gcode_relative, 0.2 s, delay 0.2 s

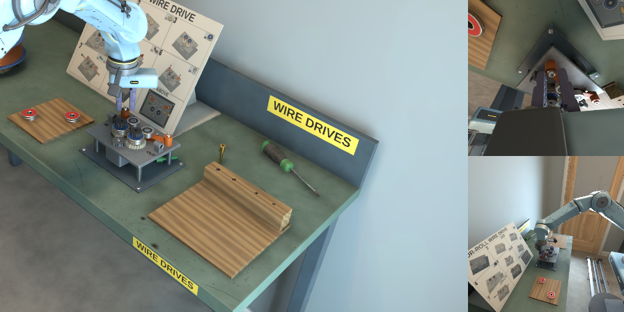R 672 141 89, -2 -1 -100, 79 -62 -1, 18. Base. Camera -2 -619 707, 68 44 -59, 62 -77 14

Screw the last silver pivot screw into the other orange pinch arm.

G91 G1 X0.5 Y-3.0 Z0.2 A0.3 B0.1 C21.7 S17.6
